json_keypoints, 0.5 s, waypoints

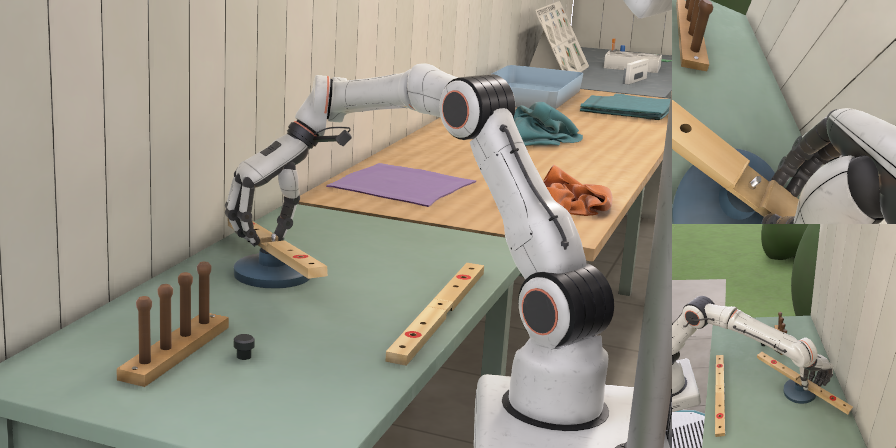R 610 -360 871, 0 3 -100, 86 51 1, 30, tips 20 39 176, 30 91 178, 5 91 178, -17 89 173, -39 89 155. Camera 226 1677 1548, 11 -95 -30, -99 -13 4
{"arm": {"points": [610.6, -363.4, 990.8, 588.6, -373.2, 870.6, 631.7, -347.3, 871.1], "thumb": [20.4, 39.0, 176.3], "index": [29.6, 90.6, 177.9], "middle": [5.3, 90.8, 177.5], "ring": [-17.3, 89.4, 172.8], "little": [-39.0, 88.6, 155.4]}}

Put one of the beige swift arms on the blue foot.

{"arm": {"points": [603.2, -352.2, 997.1, 592.9, -367.8, 877.3, 623.9, -349.7, 877.6], "thumb": [20.6, 64.1, 169.2], "index": [28.7, 76.9, 173.5], "middle": [5.9, 84.5, 174.8], "ring": [-17.0, 85.7, 171.8]}}
